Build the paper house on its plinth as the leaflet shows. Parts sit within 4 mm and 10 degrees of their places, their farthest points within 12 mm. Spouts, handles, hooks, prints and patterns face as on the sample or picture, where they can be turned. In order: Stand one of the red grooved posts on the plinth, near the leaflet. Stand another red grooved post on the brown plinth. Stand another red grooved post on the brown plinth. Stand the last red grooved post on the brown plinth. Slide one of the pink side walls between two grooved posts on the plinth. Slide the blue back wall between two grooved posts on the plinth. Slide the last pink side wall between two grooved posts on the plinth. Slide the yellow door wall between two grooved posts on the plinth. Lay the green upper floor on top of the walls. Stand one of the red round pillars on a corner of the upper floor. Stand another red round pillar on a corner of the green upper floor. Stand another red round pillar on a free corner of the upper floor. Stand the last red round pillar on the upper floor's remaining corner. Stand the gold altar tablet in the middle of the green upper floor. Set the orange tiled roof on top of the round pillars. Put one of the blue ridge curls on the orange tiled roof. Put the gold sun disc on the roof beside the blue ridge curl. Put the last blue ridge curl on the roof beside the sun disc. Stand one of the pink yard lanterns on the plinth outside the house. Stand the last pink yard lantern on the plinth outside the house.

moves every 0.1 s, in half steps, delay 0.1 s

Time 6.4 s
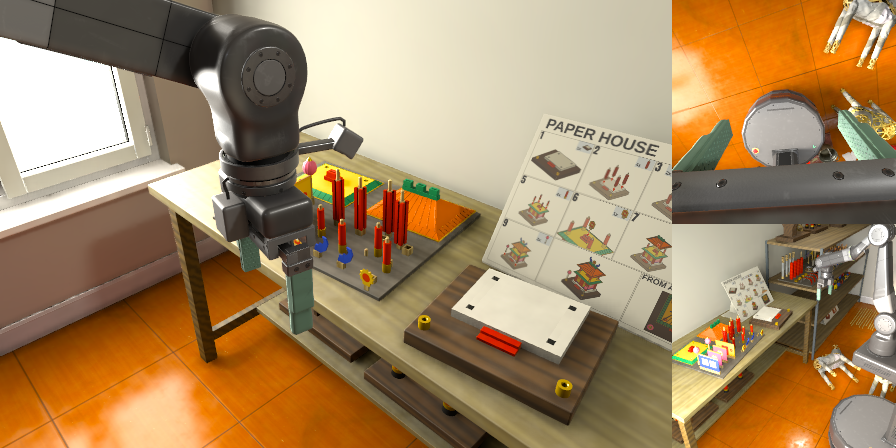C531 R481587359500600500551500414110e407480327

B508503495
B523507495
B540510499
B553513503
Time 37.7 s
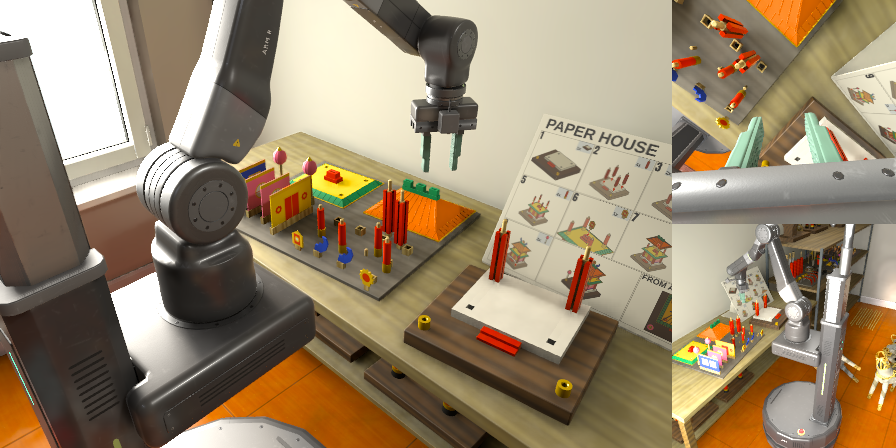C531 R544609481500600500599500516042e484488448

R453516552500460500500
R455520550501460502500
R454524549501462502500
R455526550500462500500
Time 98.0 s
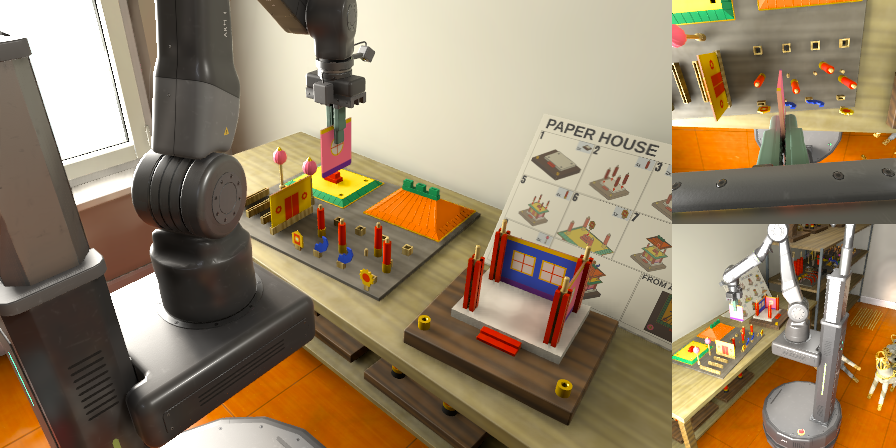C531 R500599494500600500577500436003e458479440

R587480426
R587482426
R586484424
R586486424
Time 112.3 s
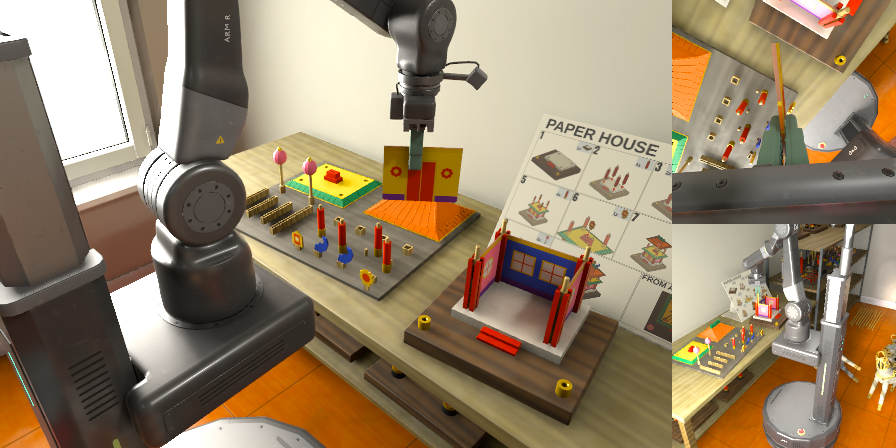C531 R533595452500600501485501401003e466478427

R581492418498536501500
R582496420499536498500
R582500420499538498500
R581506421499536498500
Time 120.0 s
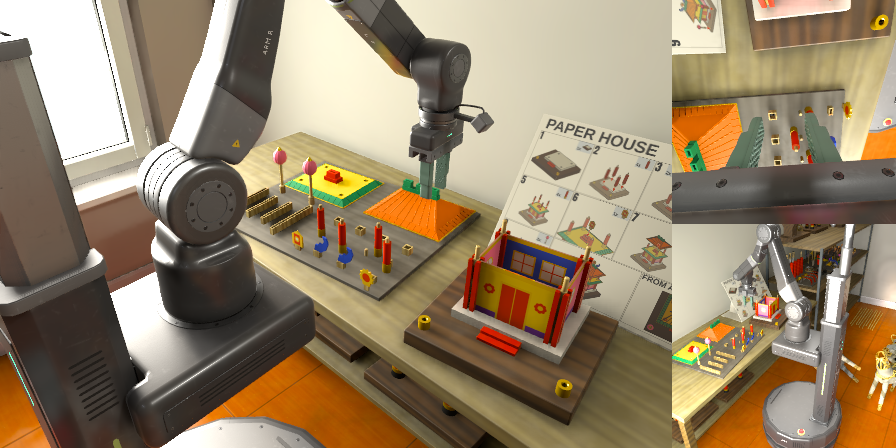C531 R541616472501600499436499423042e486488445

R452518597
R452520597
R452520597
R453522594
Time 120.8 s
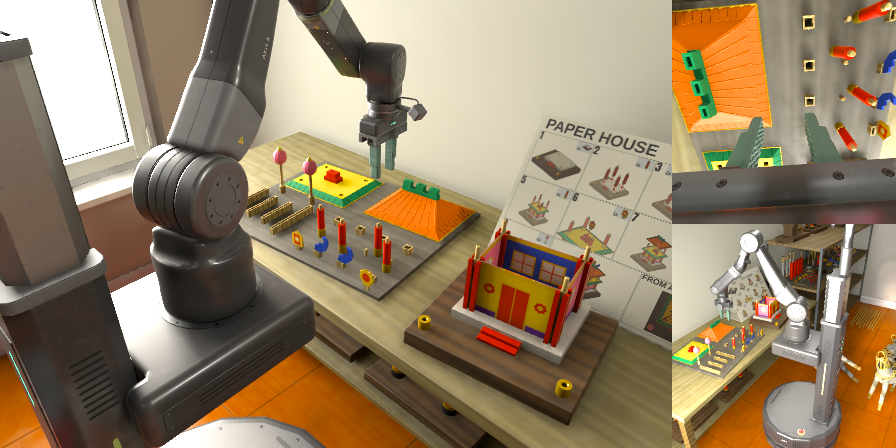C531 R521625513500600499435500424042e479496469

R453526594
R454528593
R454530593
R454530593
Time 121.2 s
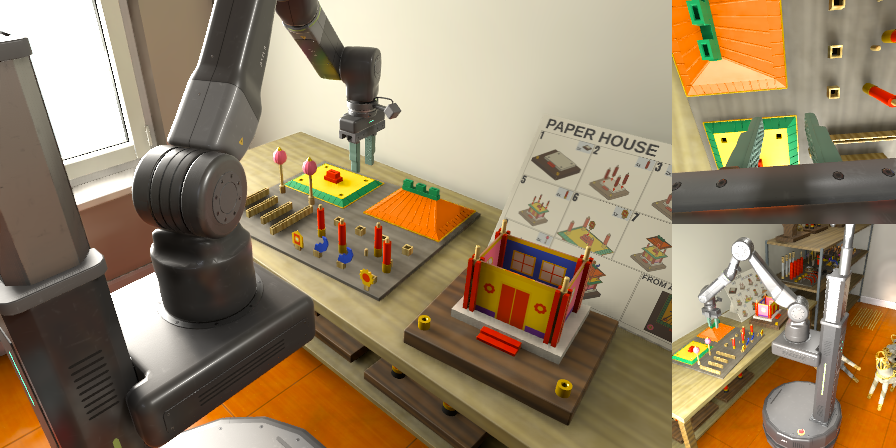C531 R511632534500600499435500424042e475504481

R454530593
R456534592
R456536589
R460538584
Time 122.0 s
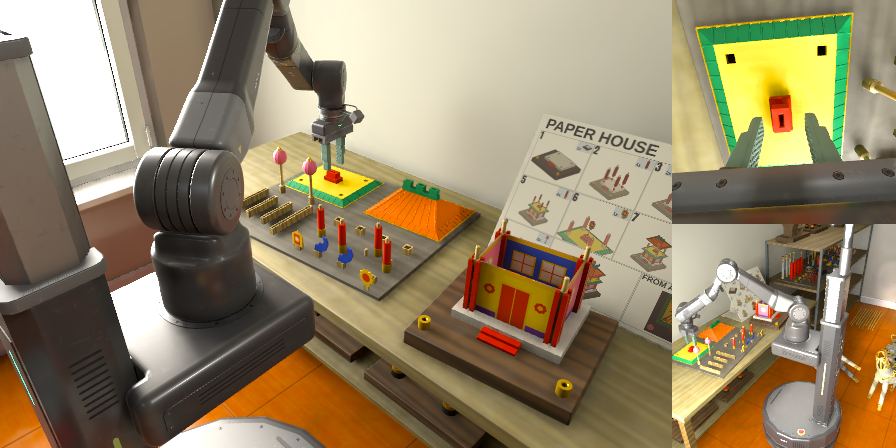C531 R495647568500600499435500424042e465528505

hold
hold
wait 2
R502498496
R504498495
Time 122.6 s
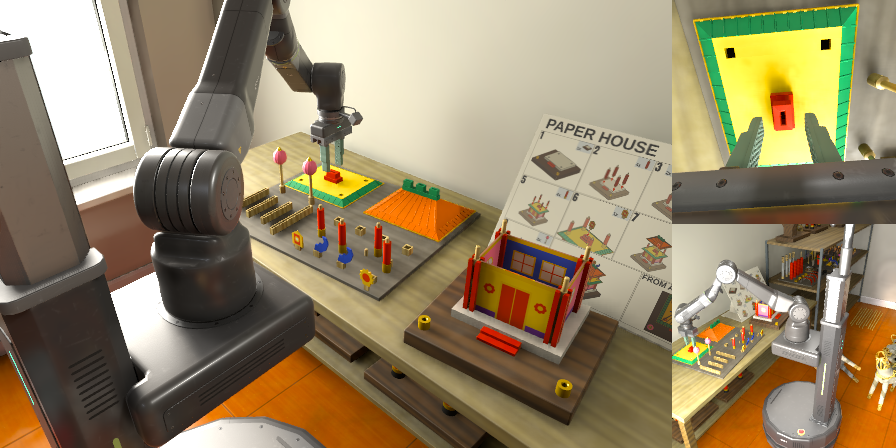C531 R495648568500600500435500424042e465528505

hold
hold
hold
R499510498501502502500
R498520501
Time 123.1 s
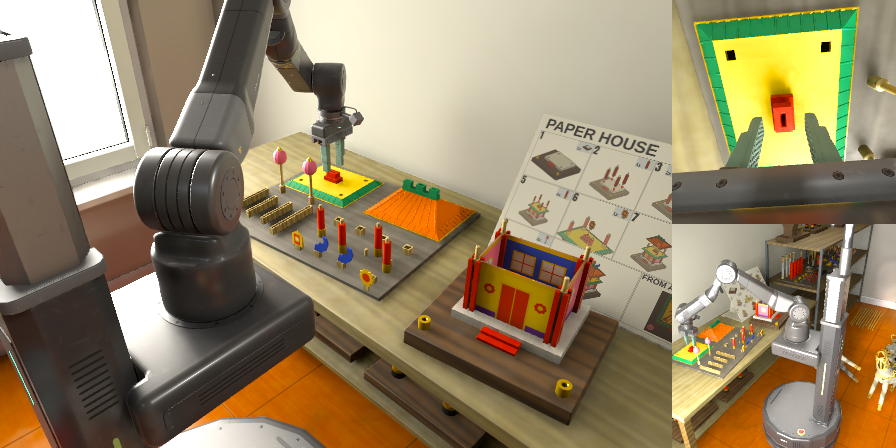C531 R495648568500600500435500424042e466529505

R498526501
R500524500
R500514497
R500504497
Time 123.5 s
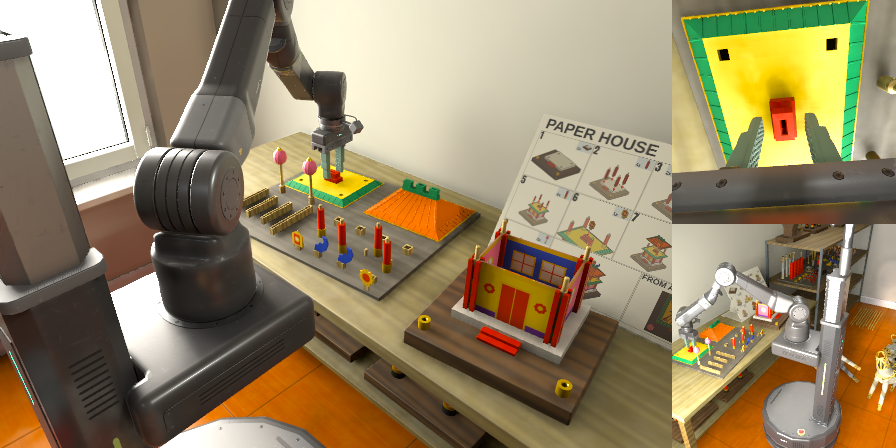C531 R495653569500600500435500424042e466532507

hold
R500498497500500500472
hold
hold
hold
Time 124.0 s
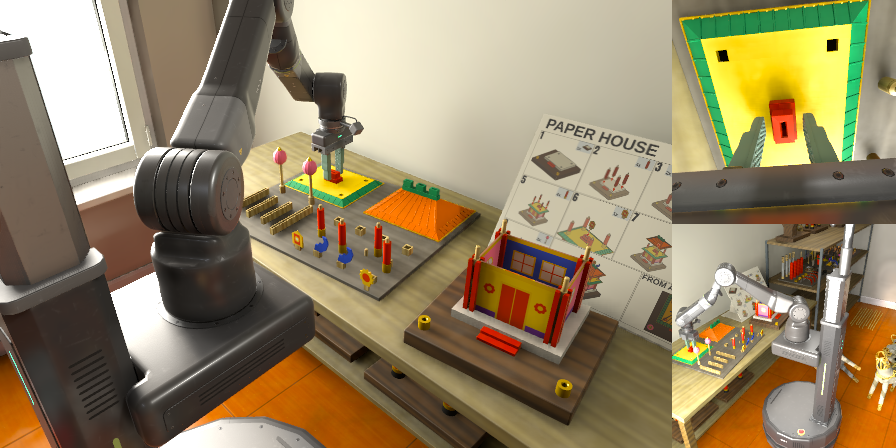C531 R495654569500600500435500424027e466532507

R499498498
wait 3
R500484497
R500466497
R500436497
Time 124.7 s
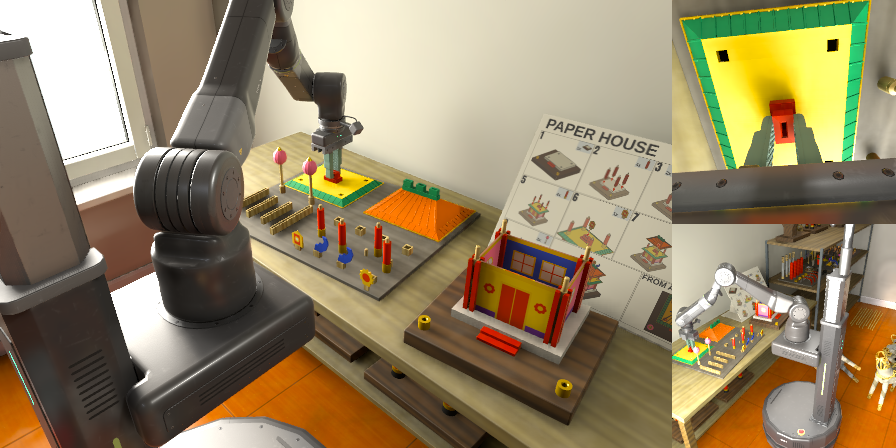C531 R495652569500600500435500424019e466530506

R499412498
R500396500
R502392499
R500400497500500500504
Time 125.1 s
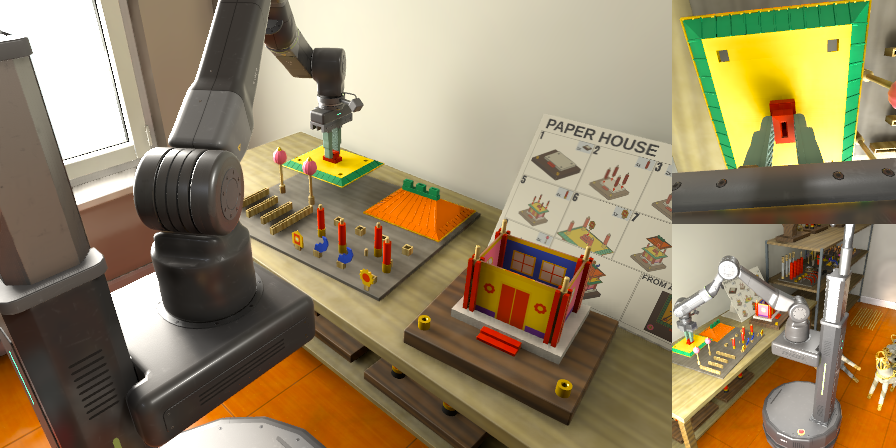C531 R495636569500600500435500424020e465522501

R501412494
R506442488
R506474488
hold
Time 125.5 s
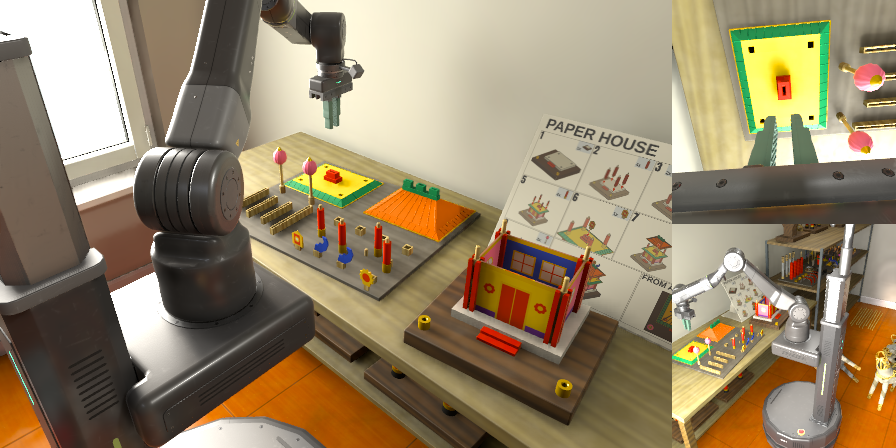C531 R495618568500600500435500424014e464513494

hold
R497504500
R498512501500500500528
R497536502
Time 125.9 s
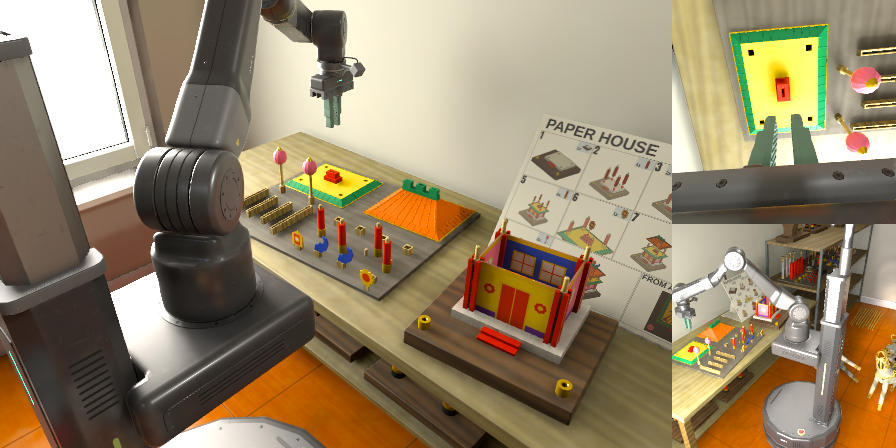C531 R496618567500600500435500424014e464513494

R495560504500502500500
R495580504
R498586501
R499582498
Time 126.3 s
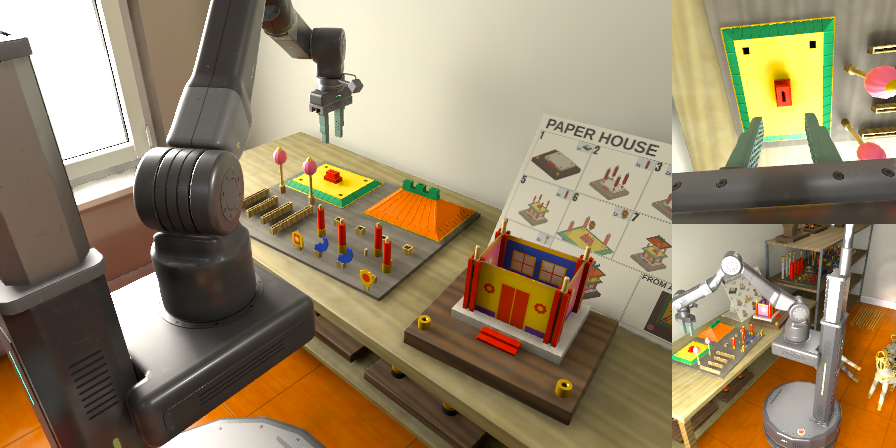C531 R495633569500600500434500425042e465521500

R499570498
R499550498
R500530497
R500512497
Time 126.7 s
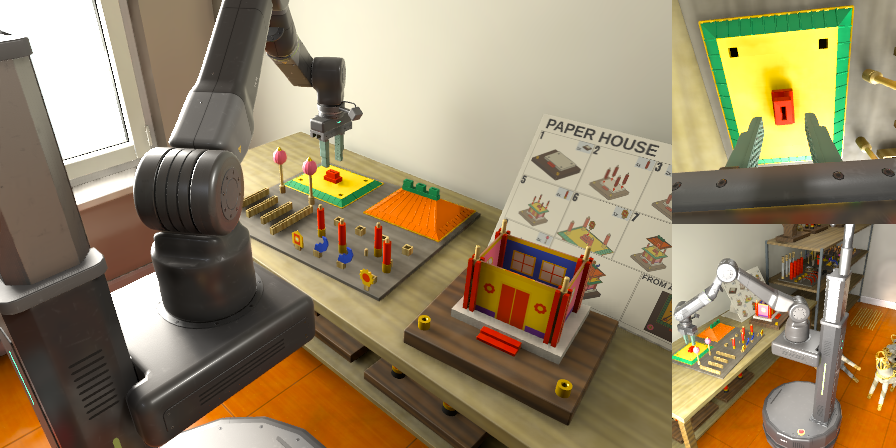C531 R494646569500600500434500425042e465528505

hold
hold
hold
R500510497
R500522497
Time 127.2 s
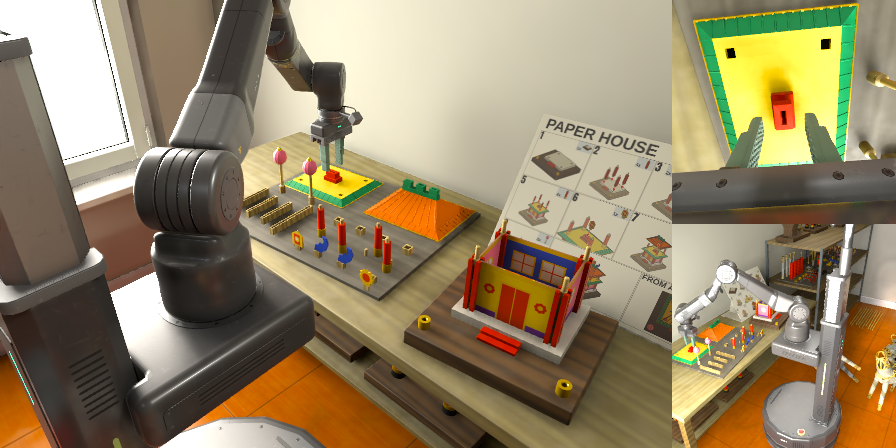C531 R495647569500600500434500425042e466528505

R499528498
R500524500
R500514497
R500504497
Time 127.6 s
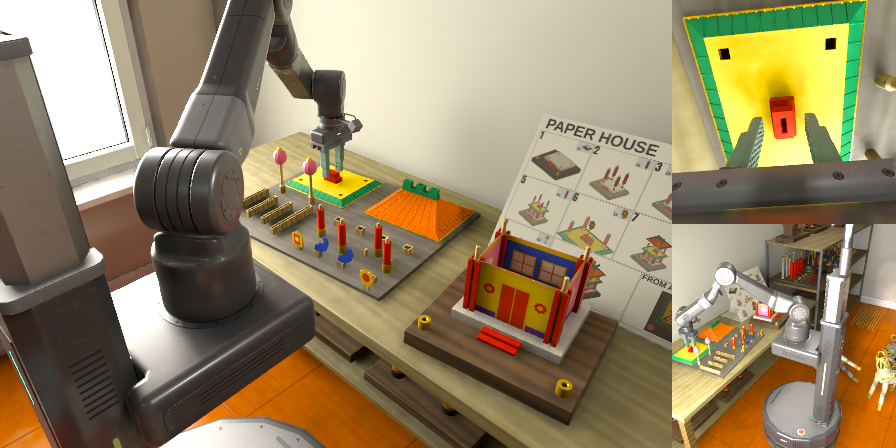C531 R495653569500600500434500425042e466532507

hold
R499498498502500499470
hold
R500498497500500500500
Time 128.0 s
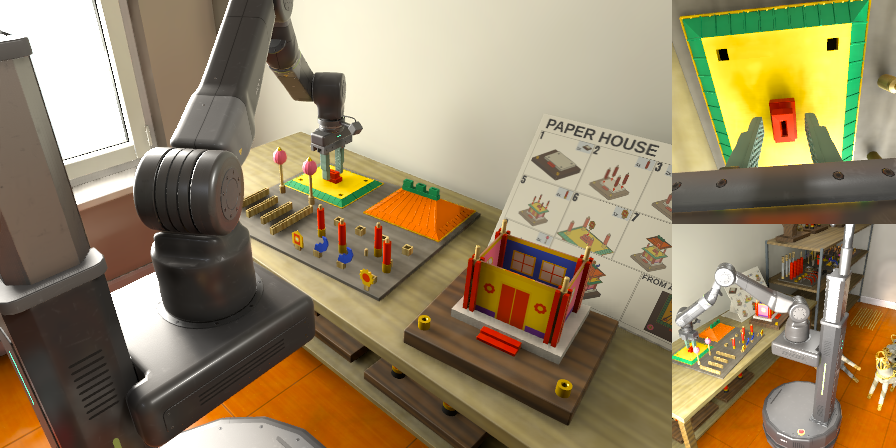C531 R494654569500600500434500425042e466532507

hold
hold
hold
hold
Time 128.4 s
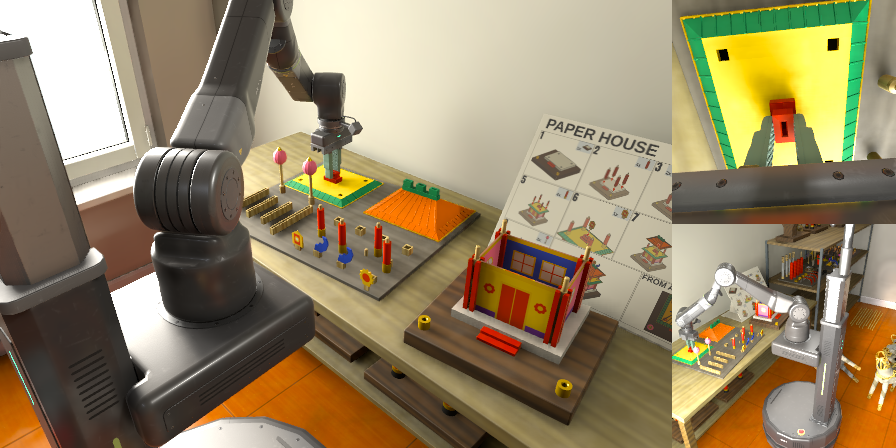C531 R494654569500600500434500425019e466532507

hold
R499498498500500500493
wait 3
R502484499
R502466499
R500436497
R499412496
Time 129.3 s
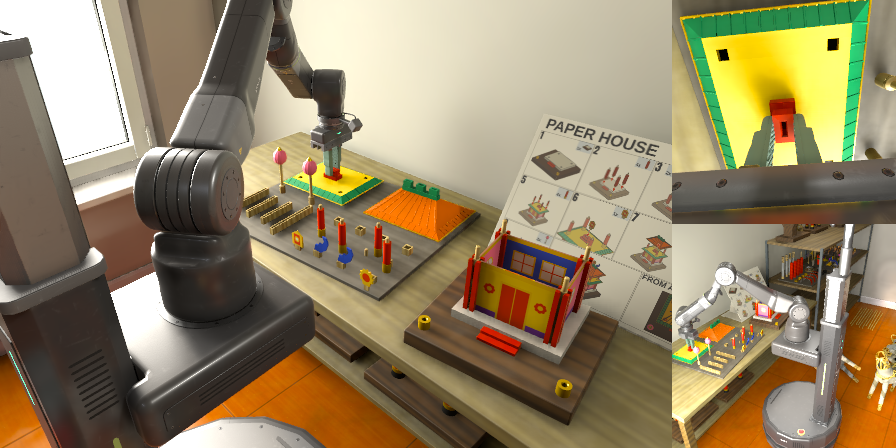C531 R495650569500600500434500425019e466530506

R499394498
R499392498
R500400497
R502414496
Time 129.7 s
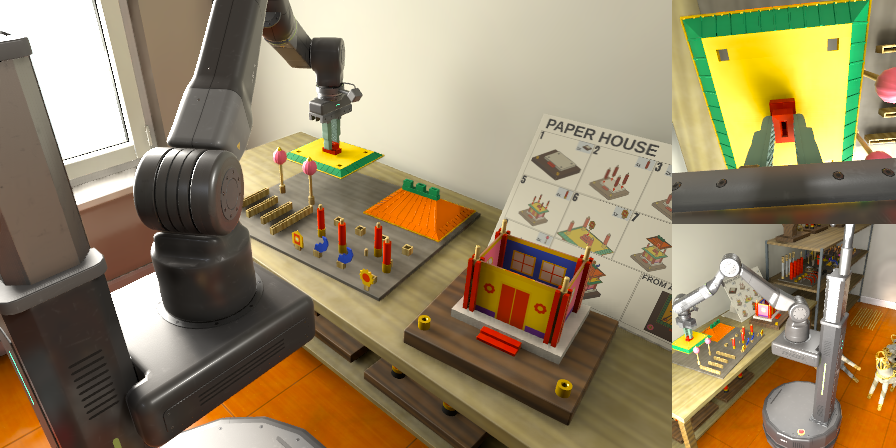C531 R494630569500600500434500425019e464519499

R510436483
R520454463
R535466437
R547472416
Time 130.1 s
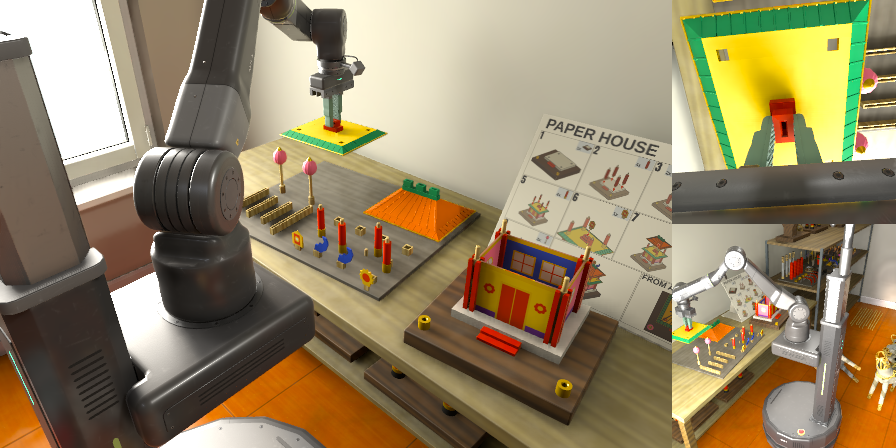C531 R497616565500600500434500425019e464511492

R555478405
R555480403500498500500
R555482403
R555484403
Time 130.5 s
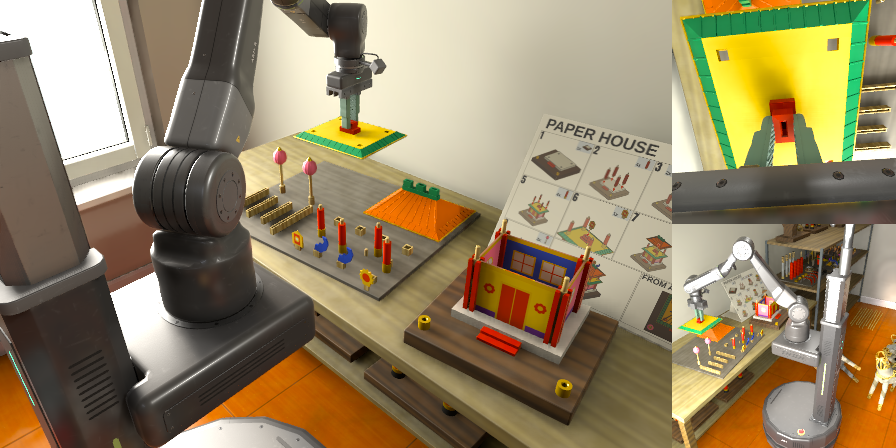C531 R509611544500600501435500424019e470499477

R555486403
R555486403
R557488401
R557490401
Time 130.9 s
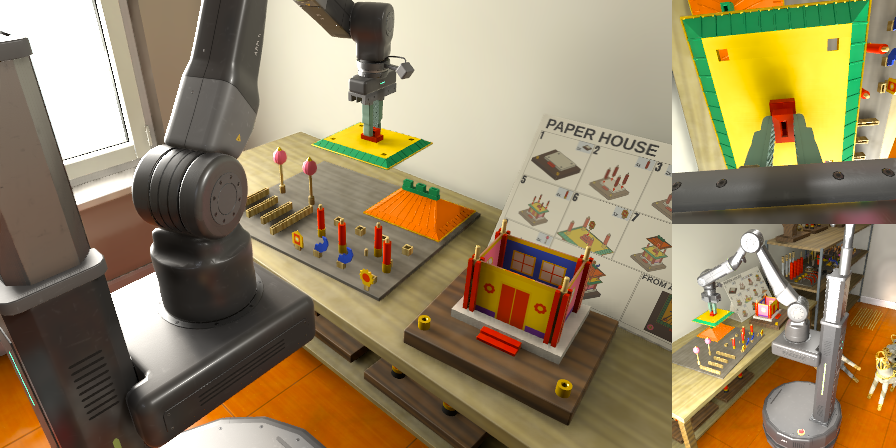C531 R519608526500600501435500424019e474494468

R555490403499498498500
R555490403
R555490403
R555490403
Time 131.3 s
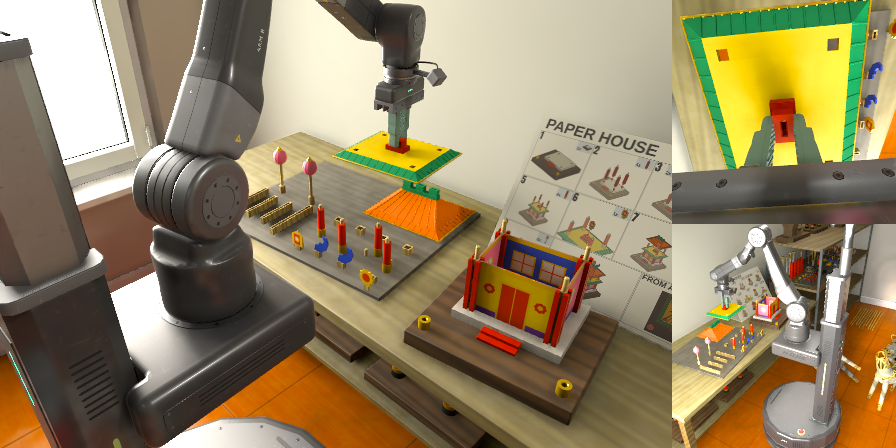C531 R533606503500600501436501424019e479489455

R555492403
R555494403
R555494403
R553494404500498500500
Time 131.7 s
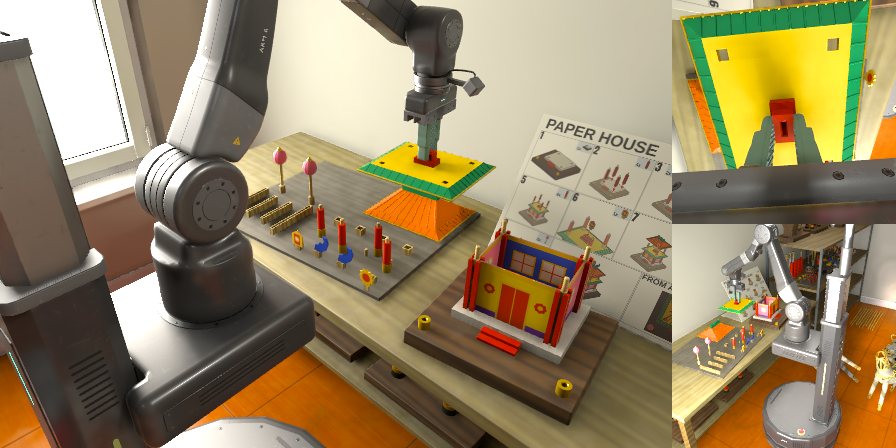C531 R545605482500600501435501424019e484487446

R553496404
R555496403
R555498403
R555498403
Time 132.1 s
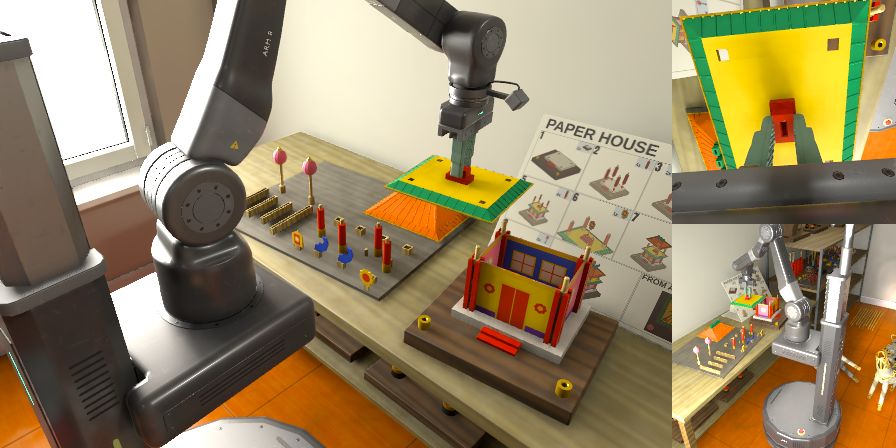C531 R555605464500600501436501423019e488487440

R553500404
R553502404499498498500
R553506404
R551510410
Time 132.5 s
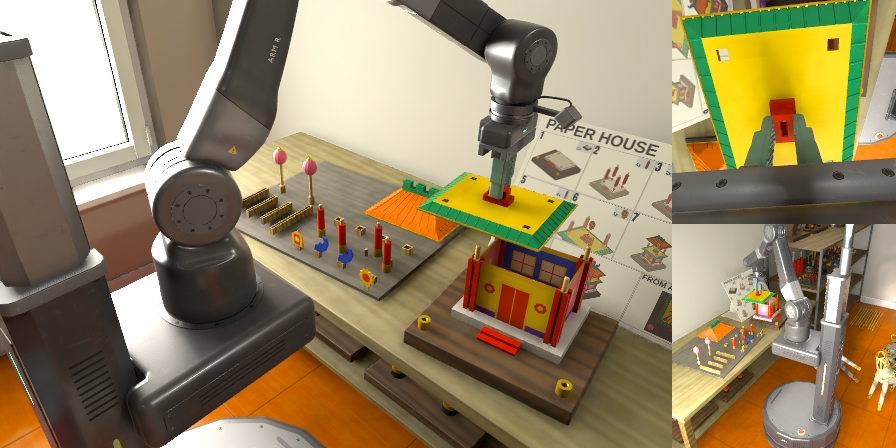C531 R569605441500600501437501422019e498490431

R538516430
R524522455
R511526477
R502526493
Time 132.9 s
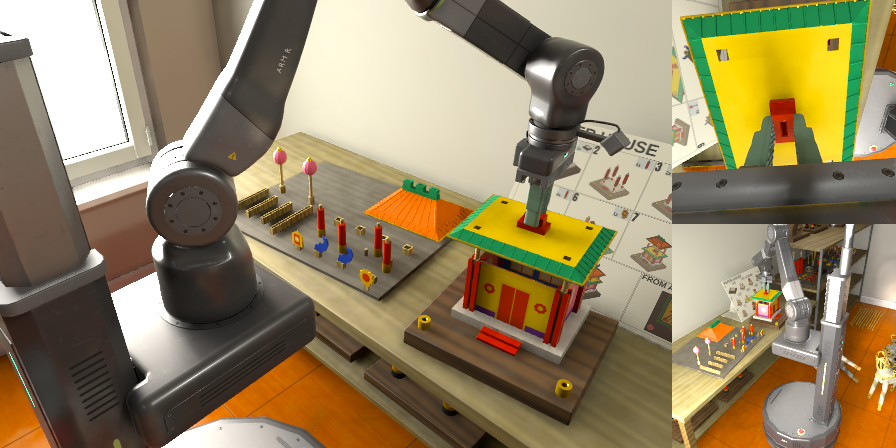C531 R576609429500600501437501422019e504492427

R498516501
hold
hold
hold
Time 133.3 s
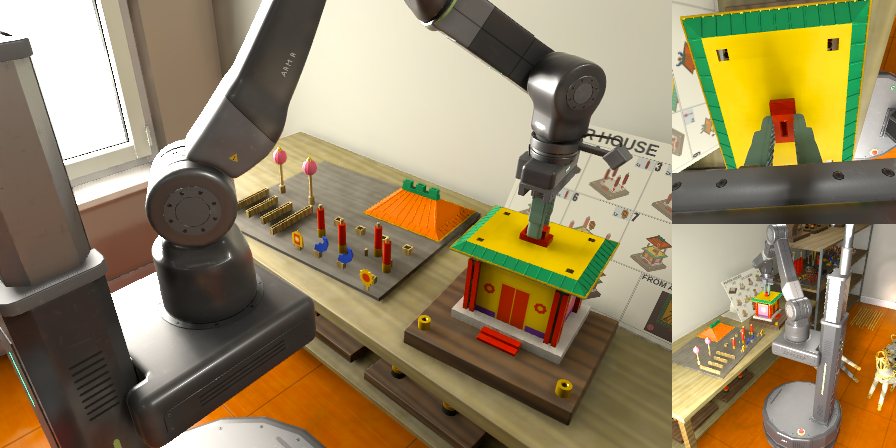C531 R577613428500600501437501422019e506494428

hold
R496498501
R494498502
R495498504
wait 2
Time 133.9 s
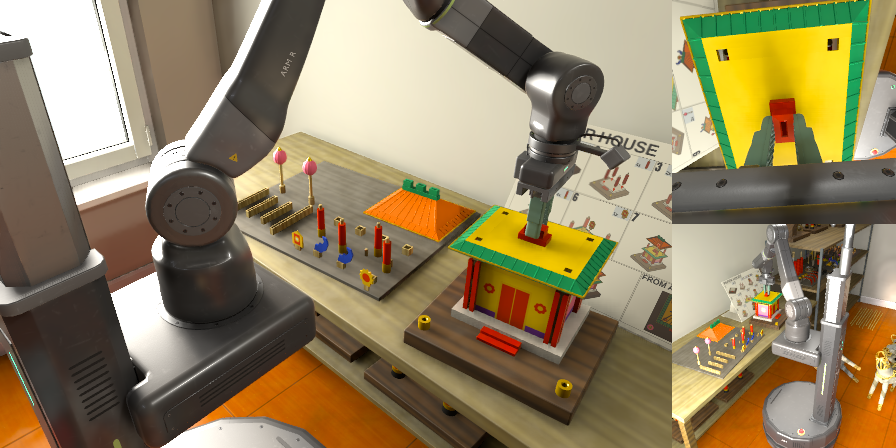C531 R576613428500600501437501422019e506494428

hold
R497500500
R497504500
R499508498
R499510498
R497510500
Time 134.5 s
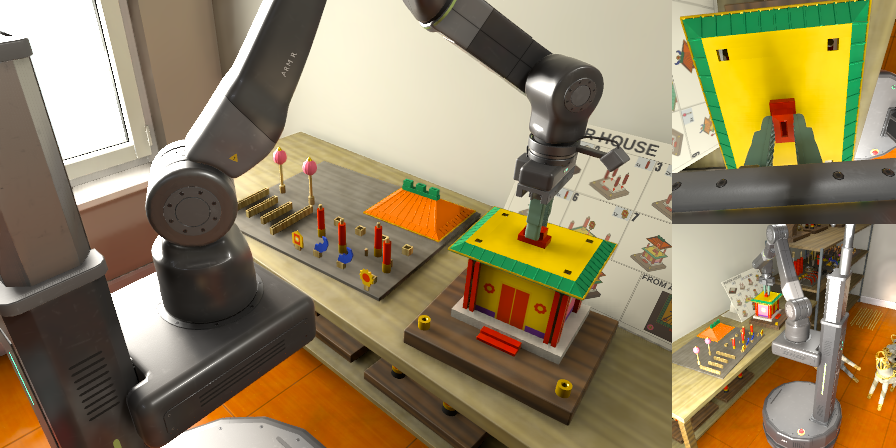C531 R577614428500600501437501422019e507495428

R497508500
R497508500
R497508500
R498510501
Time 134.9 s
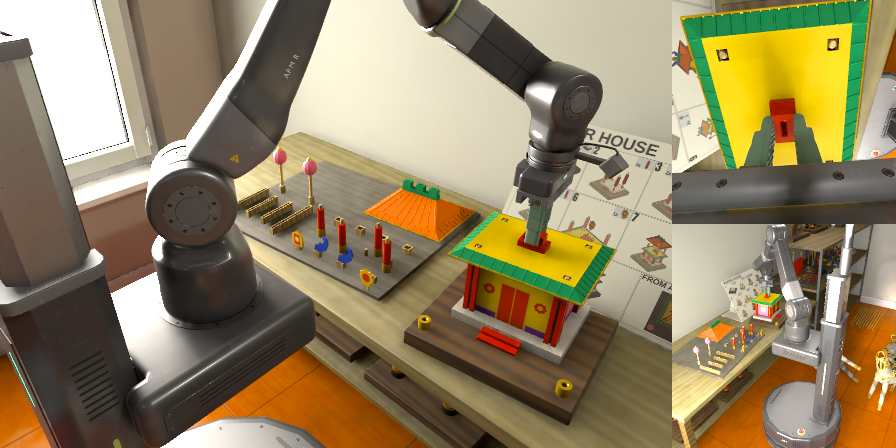C531 R577616428500600501437501422019e508496428

R498510501
R497510500
R497508500
R497508500
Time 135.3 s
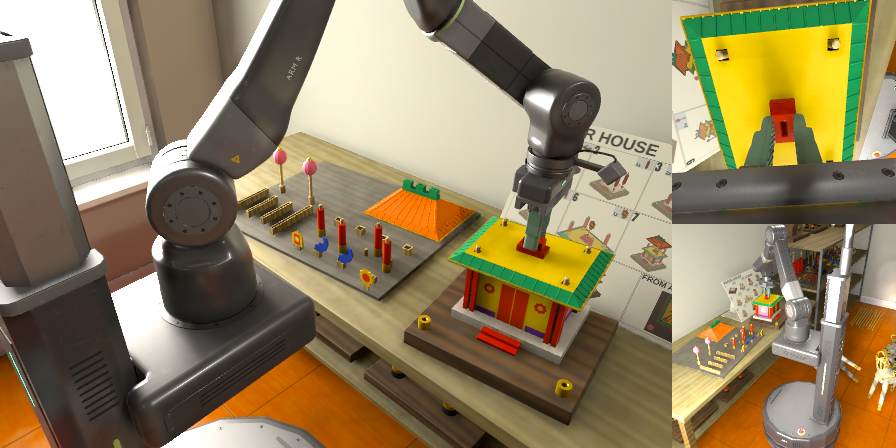C531 R577619428500600501437501422019e510497429

R498510501
R498508501
hold
hold
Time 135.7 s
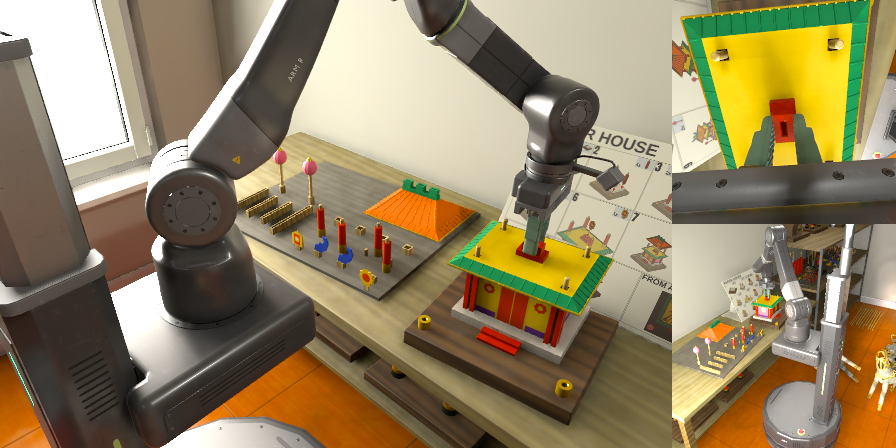C531 R577620428500600500437501423019e510497429

R497498500
hold
hold
R498498501
hold
R498498501500500500519
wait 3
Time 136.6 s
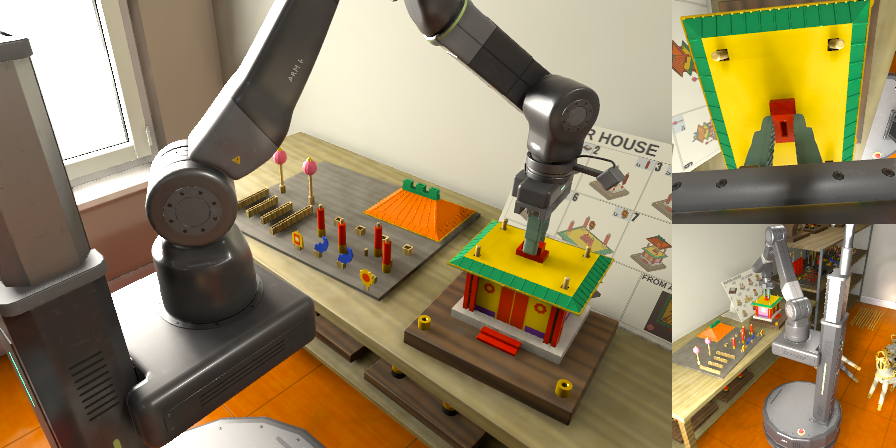C531 R577620428500600500437500423019e510497429

hold
hold
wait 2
R496486498
R494474499
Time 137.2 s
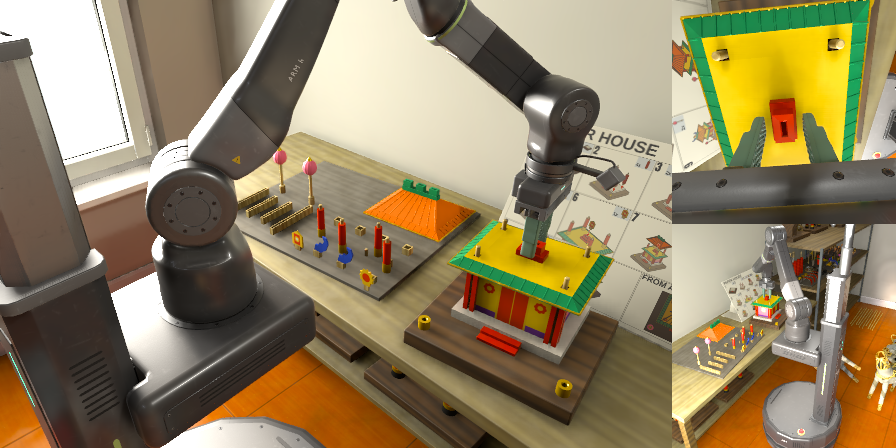C531 R577620428500600500437500422038e510497429

R494460502500498500500
R489456508
R468468524502496503500
R442488543503492508500
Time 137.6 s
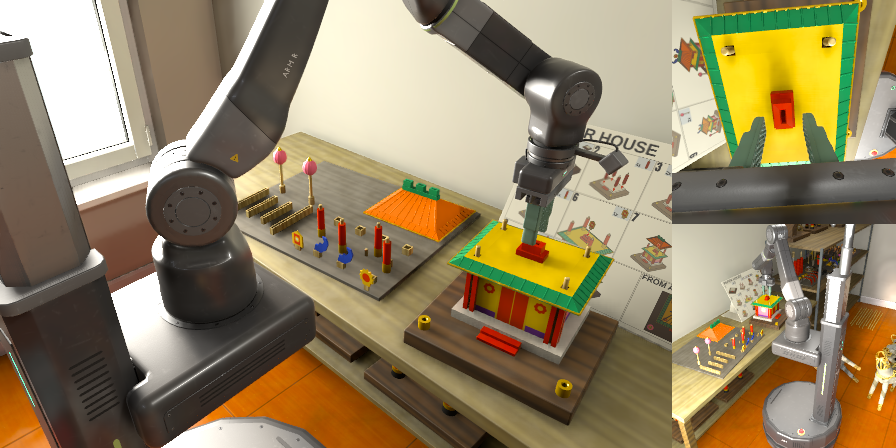C531 R575612429500600501438500422038e504493428

R423506557503490508500
R413516567504488509500
R409524569505486511500
R411530568505486511500
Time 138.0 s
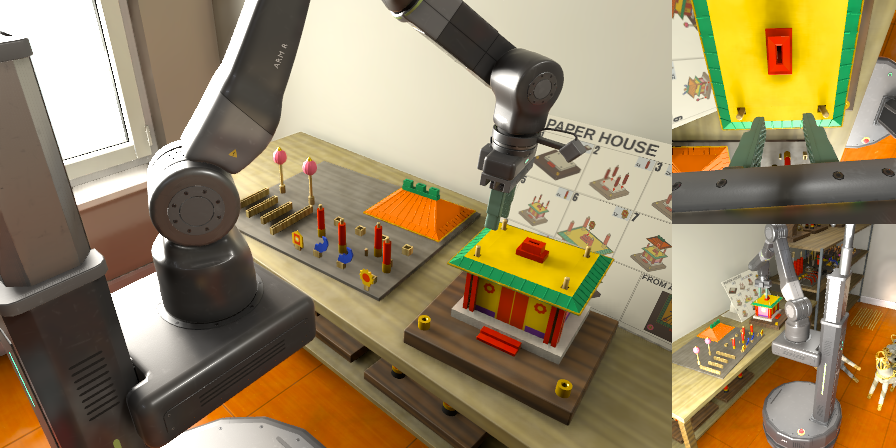C531 R561614440494600503443499418038e499490432

R411534568507488510500
R413536567507488510500
R413542564507488510500
R416548562507490510500
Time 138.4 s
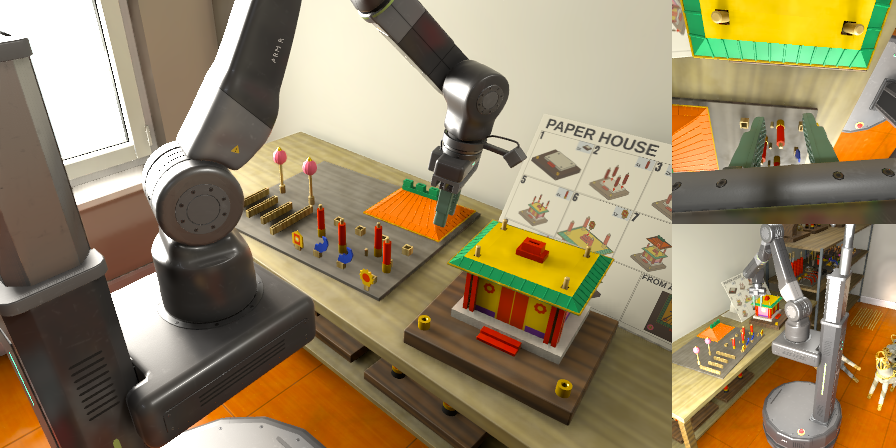C531 R541622456486599506453499412038e494490441

R425552557506490508500
R437554549505490506500
R458546531504494505500
R481534514504498502500
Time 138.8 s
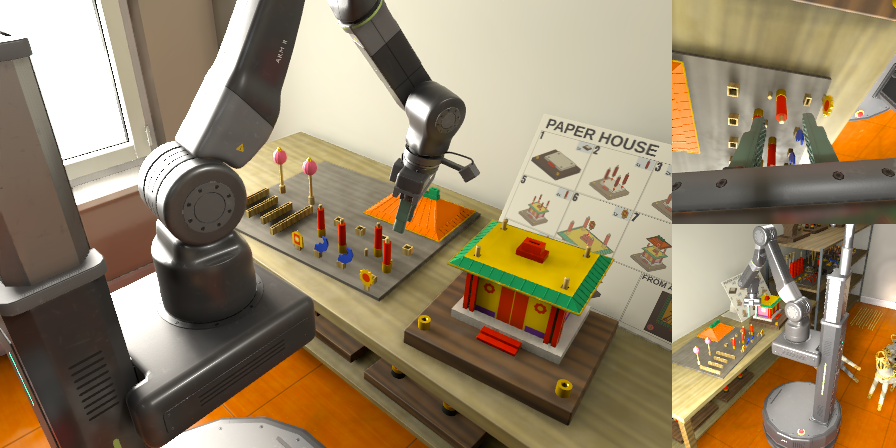C531 R527632467480598508459499409038e495494449

R492518503
hold
hold
hold
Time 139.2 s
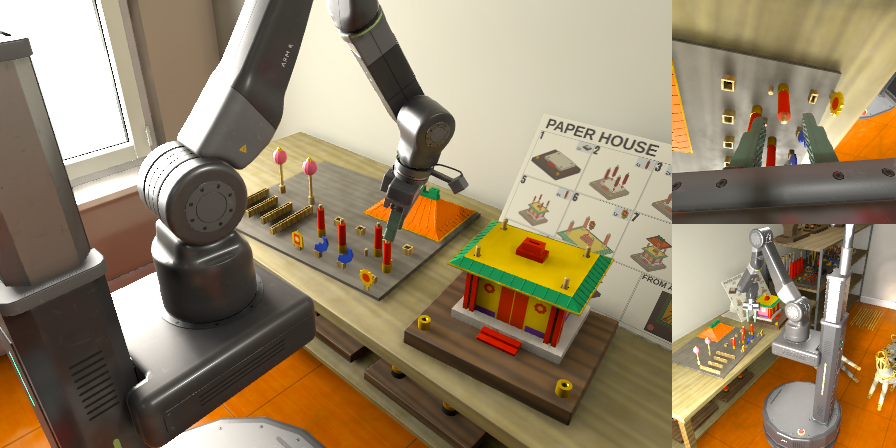C531 R524637469479597510459500409038e497496452

hold
hold
hold
R500500497
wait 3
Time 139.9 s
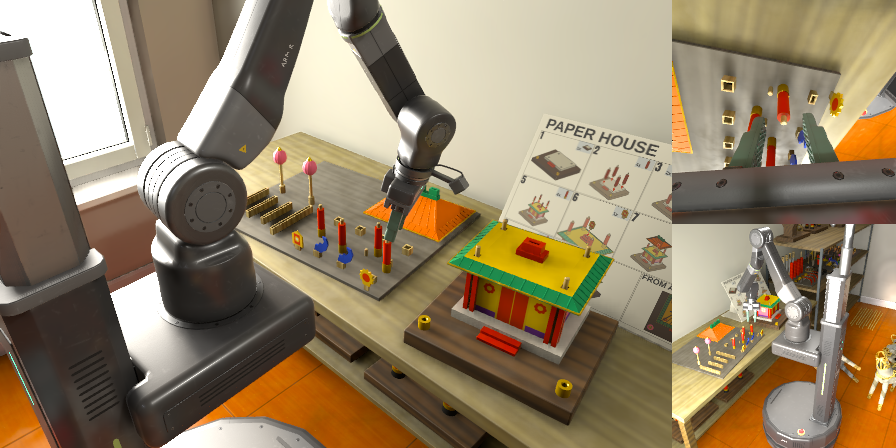C531 R525637468479597510459500409038e498496452

R496512501
R492528503
R489550505
R485564506
